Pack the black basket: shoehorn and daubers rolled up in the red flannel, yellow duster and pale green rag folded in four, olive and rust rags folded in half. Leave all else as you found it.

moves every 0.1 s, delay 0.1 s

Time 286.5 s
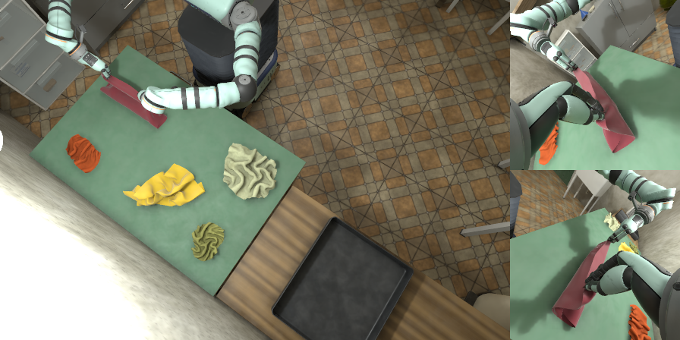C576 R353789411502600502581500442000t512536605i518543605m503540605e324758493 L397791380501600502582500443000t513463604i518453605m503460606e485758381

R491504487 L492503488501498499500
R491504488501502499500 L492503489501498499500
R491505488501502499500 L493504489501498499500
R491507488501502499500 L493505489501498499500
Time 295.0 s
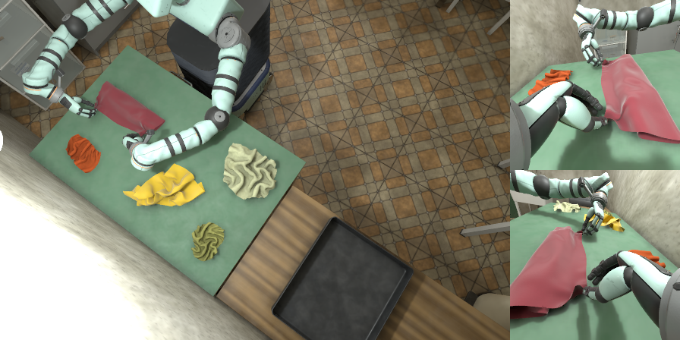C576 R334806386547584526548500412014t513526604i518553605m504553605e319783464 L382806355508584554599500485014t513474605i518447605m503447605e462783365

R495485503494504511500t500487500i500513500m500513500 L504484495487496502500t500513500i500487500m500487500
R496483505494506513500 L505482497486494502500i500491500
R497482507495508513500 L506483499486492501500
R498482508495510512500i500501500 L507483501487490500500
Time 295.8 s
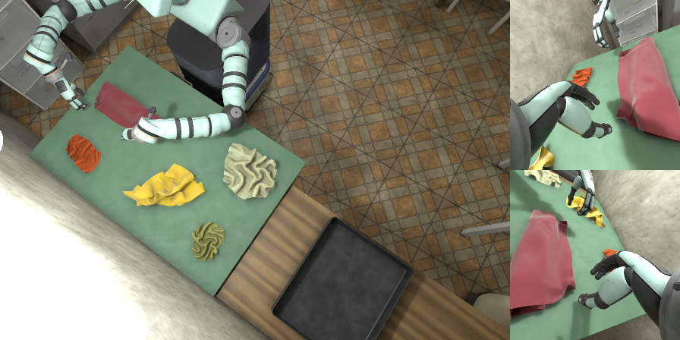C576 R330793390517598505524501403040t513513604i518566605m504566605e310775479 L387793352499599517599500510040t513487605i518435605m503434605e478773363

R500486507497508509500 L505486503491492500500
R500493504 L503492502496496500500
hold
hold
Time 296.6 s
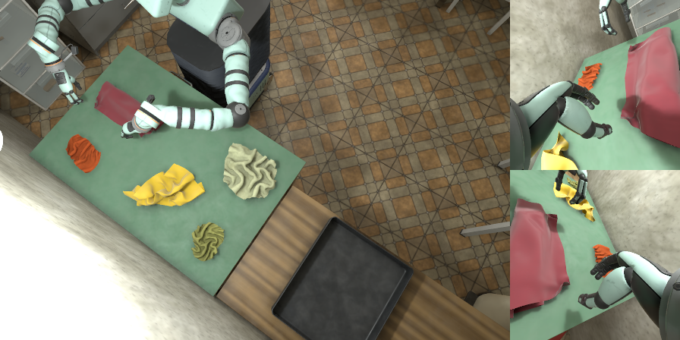C576 R329788394507600501513500401040t513513604i518566605m504566605e308770484 L386790356498600507597500525048t513491605i518430606m503430605e479769364

R496489515500507502500 L490497524498485499500t500517499i500483499m500483500
R496490515500507502500 L490497524498485499500t500513499i500490500m500487500
R496489515500507502500 L489498523498486499500i500494499
R496489514500507503500 L489498523498486499500i500498500
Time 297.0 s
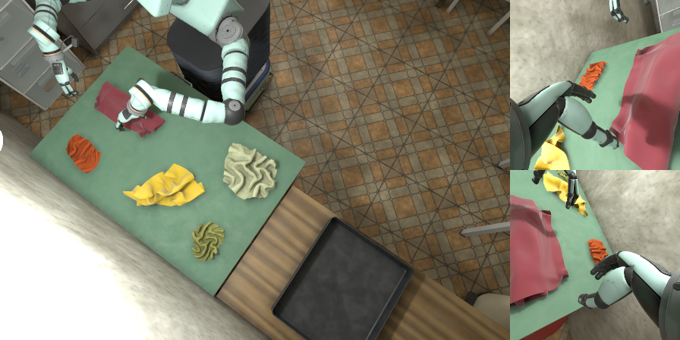C576 R327784400504600500502500400040t513513604i518566605m504566605e307766490 L381789366499600503589500546081t512508604i518414605m503413606e474764364

R496489514500507503500 L490498523498485499500
R495488516500507502500 L490500524498485499500
R494487518500506501500 L489502525498486499500
R493486520500505501500 L489505526499487500500
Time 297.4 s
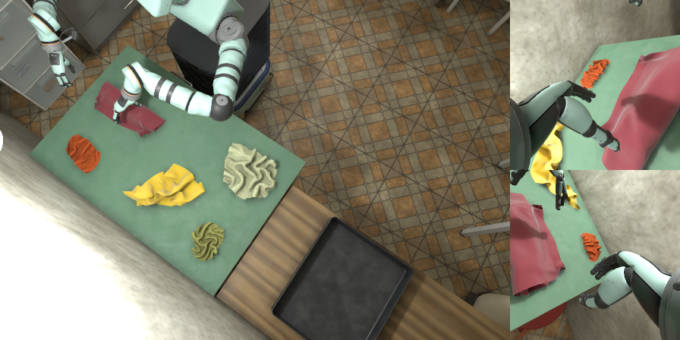C576 R324780407501600500491500400040t513513604i518566605m504566605e306762497 L376790376500600500576500565081t512509604i518413605m503412606e464757366

R492486522500505501500 L489507527500487500500
R492486521501504500500 L490508524500488500500
R493487519501503500500 L491508521500490500500
R495489516500503500500 L492507518500491500500
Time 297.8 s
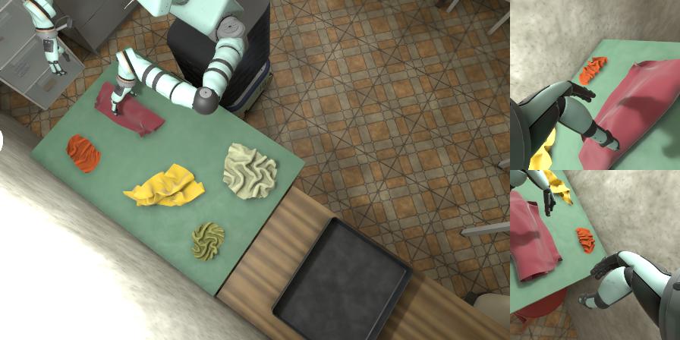C576 R320774416500600500485500401040t513513604i518566605m504566605e307758505 L371794387500600499563500578081t512509604i518413605m503412606e452753370

R496491513500503500500 L494505514500493501500
R498494507 L498503508500496501500
R500497502 L500500503
hold
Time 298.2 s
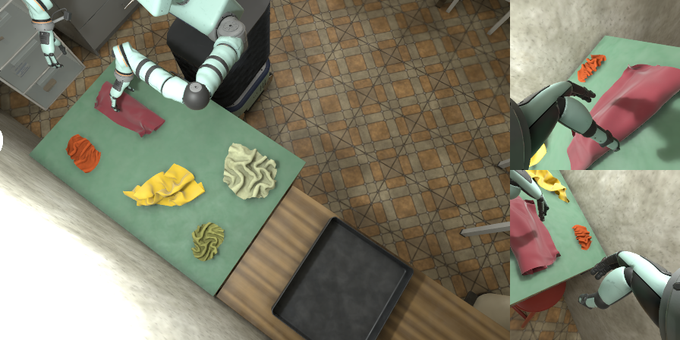C576 R318772419500600500482500402040t513513604i518566605m504566605e307757509 L369796390500600499557501582081t512509604i518413605m503412606e448752372

hold
L502506501
L502514501
L501517501
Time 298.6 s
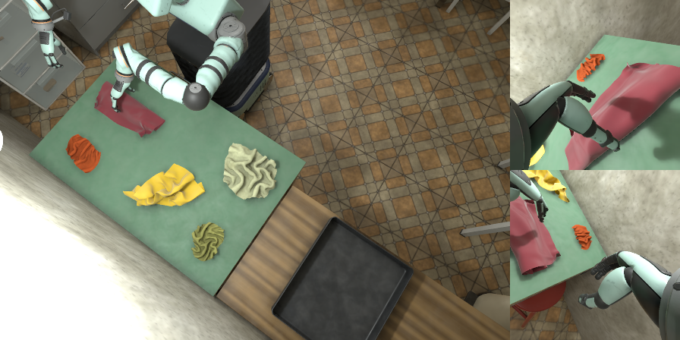C576 R318772419500600500482500402040t513513604i518566605m504566605e307757509 L369799391500600499557501582081t512509604i518413605m503412606e448753371

L501517501
L502516501
L502513501
L501510501
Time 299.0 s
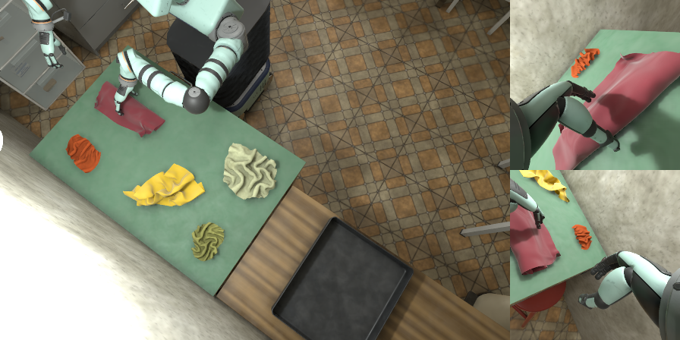C576 R318772419500600500482500402040t513513604i518566605m504566605e307757509 L369807391500600499557501582081t512509604i518413605m503412606e447758371

L501507500
L502504500
hold
hold
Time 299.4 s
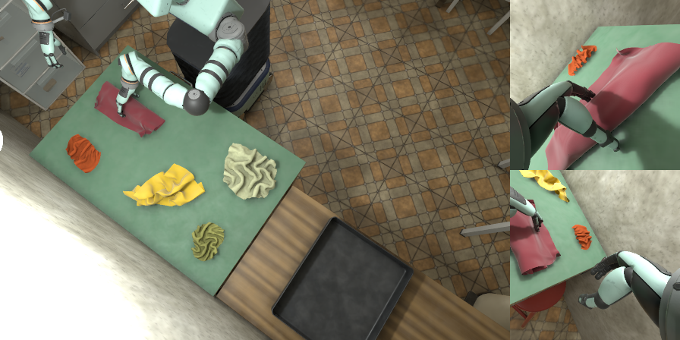C576 R318772419500600500482500402040t513513604i518566605m504566605e307757509 L369810391500600499557501582081t512509604i518413605m503412606e447760370

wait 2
Lt500495501i500502501m500502500
Lt500493501i500504501m500504500
Li500504500
Lt500496500i500503500m500504500
Lt500497500i500503500m500504500
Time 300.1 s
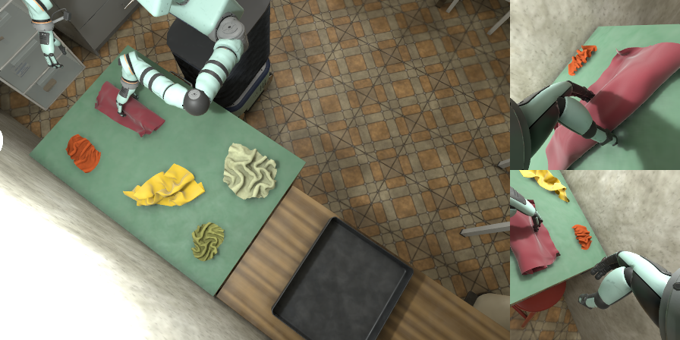C576 R318772419500600500482500402040t513513604i518566605m504566605e307757509 L369810391500600499557501582072t513502605i518418606m503416606e447759370

Lt500497500i500504500m500504500
Lt500497500m500505500
Lt500497500i500503500m500505500
Lt500497500i500503500m500505500
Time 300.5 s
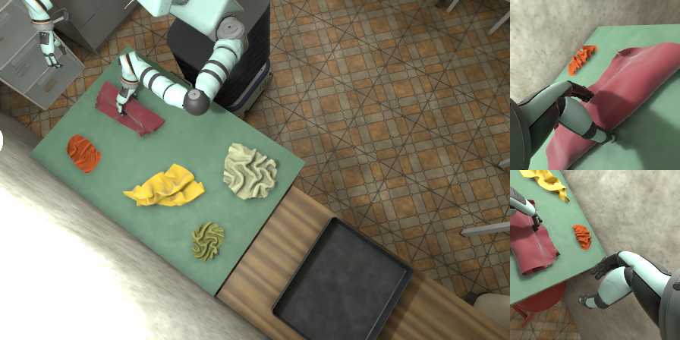C576 R318772419500600500482500402040t513513604i518566605m504566605e307757509 L369810391500600499557501582064t513498605i518422606m503422605e447759370

Lt500497500i500503500m500505500
Lt500497500i500503500m500505500
Lt500497500i500503500m500505500
Lt500497500i500503500m500505500
